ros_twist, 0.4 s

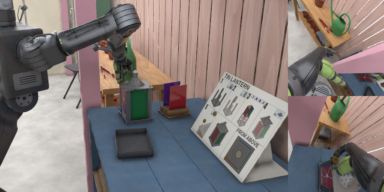R 483 -94 988, -1 0 -100, 82 57 -1, 32, tips 15 23 124, 23 70 125, 6 70 125, -10 41 66, -21 39 59. L 328 325 1132, 31 -83 -46, -79 -49 37, 96, tips 15 12 123, 21 -106 124, 4 -106 125, -13 -107 122, -28 -104 102. Base. Camera -404 -1237 1427, 63 69 -34, 74 -67 0

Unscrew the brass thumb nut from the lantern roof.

right_twist: {linear: {x: 0.005, y: -0.002, z: 0.001}, angular: {x: 0.01, y: -0.01, z: -1.62}}
right_gripper: {position: 0.032}
right_thumb: {thumb_x: 0.000, thumb_y: 0.000, thumb_z: 0.000}
right_index: {index_x: 0.000, index_y: 0.000, index_z: 0.000}
right_middle: {middle_x: 0.000, middle_y: 0.000, middle_z: 0.000}
right_ring: {ring_x: 0.000, ring_y: 0.000, ring_z: 0.000}
right_little: {little_x: 0.000, little_y: 0.000, little_z: 0.000}
left_twist: {linear: {x: 0.000, y: -0.003, z: 0.001}, angular: {x: 0.00, y: 0.00, z: 0.00}}
left_gripper: {position: 0.096}
left_thumb: {thumb_x: 0.000, thumb_y: 0.000, thumb_z: 0.000}
left_index: {index_x: 0.000, index_y: 0.000, index_z: 0.000}
left_middle: {middle_x: 0.000, middle_y: 0.000, middle_z: 0.000}
left_ring: {ring_x: 0.000, ring_y: 0.000, ring_z: 0.000}
left_little: {little_x: 0.000, little_y: 0.000, little_z: 0.000}
cmd_vel: {linear: {x: 0.000, y: 0.000}, angular: {z: 0.000}}
